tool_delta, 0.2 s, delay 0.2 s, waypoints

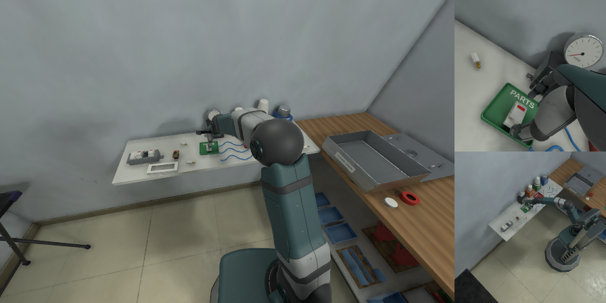R -99 556 624, -20 98 -2, -14 0 99, 35, tips 15 13 125, 15 82 126, 6 43 74. Base. Camera 623, 0 71 71, 100 0 0

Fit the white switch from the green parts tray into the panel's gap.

R499502519500499499495t500506500i500494500m500501499 B500500501
